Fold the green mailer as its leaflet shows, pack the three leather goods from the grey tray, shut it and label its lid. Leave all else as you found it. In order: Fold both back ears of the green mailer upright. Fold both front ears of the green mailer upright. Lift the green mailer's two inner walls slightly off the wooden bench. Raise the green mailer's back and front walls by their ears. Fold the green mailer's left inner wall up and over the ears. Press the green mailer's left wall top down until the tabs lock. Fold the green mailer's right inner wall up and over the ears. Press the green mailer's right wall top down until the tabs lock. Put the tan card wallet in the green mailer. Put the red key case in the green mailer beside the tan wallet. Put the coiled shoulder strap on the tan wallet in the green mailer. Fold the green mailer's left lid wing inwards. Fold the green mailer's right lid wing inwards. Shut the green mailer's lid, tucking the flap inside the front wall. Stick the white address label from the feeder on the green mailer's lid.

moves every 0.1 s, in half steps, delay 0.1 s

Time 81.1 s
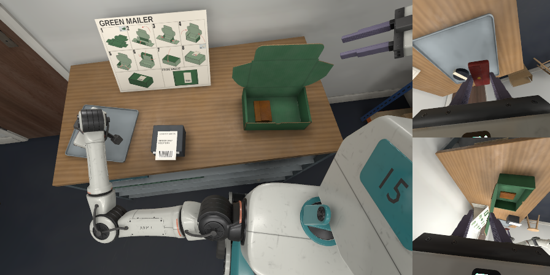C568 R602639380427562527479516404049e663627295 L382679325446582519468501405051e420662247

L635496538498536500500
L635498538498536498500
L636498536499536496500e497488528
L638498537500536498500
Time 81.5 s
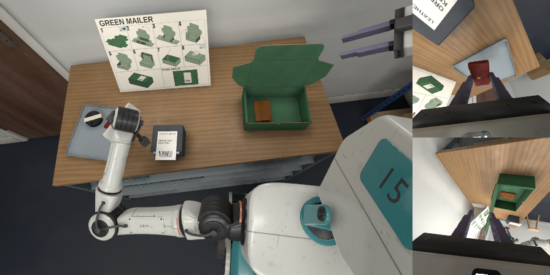C568 R602639380427562527479517404049e663627295 L411677333451581532444499417051e419659251

L639496539500536498500
L639498537498538498500
L639498537498538498500
L639498537500536498500
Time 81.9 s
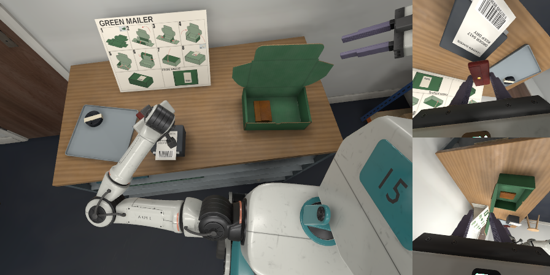C568 R602639380427562527479517404049e663627295 L438676339460581543426499433051e419652259

L641496537501536496500e517436569
L641496537499536496500
L640496535498536498500
L640498535500538498500
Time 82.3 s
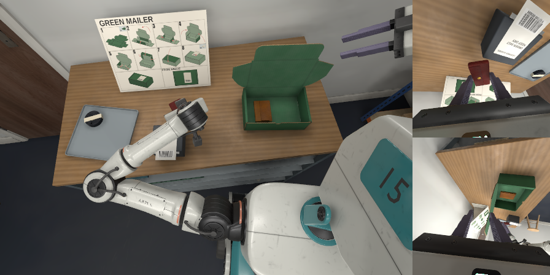C568 R602639380427562527479517404049e663627295 L468675346473582551411499455051e423638274

L642498536500538498500e552444577
L643498532500534498500e562442577
L641496529500530498500e574448580
L641498521500522498500e586452580
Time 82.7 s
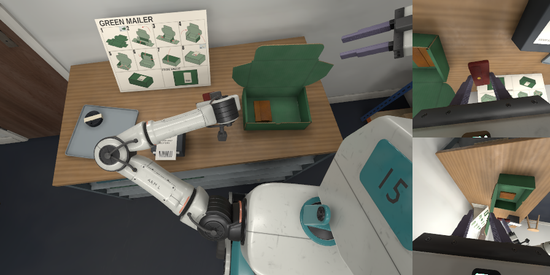C568 R602639380427562527479517404049e663627295 L498675353487582556402499479051e435625292

L642502515501514496500e601456577
L642502513501510496500e611464570
L640500513498510498500e618472564
L640502511500508498500e622478554
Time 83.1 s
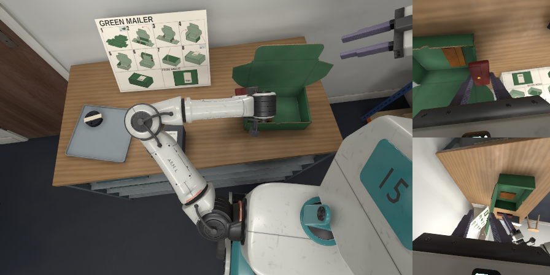C568 R602639381427562527479516404049e663627295 L528674356494582557400499491051e457615308

L640502511500508498500e624486542
L640504513500510498500e622494532
L632512511501508496500
L598546509503506496500
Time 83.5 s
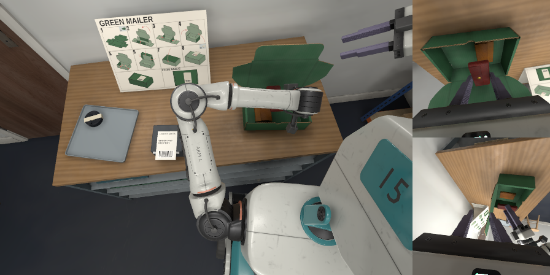C568 R602639381427562527479516404049e663627295 L561675358498582557400499498051e491612318

L558580505
L526596503500502498500
L510590502
L502572500
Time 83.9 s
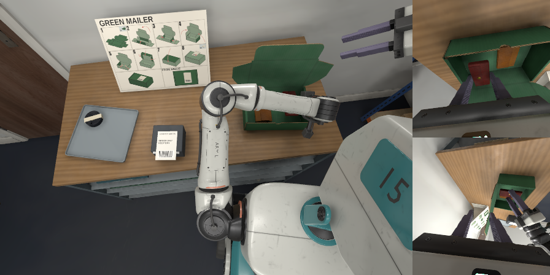C568 R602639381427562527479517404049e663627295 L572691359499582557400499500051e500621323

L500554500500502498515
L498530500
L498510500500500500500
hold
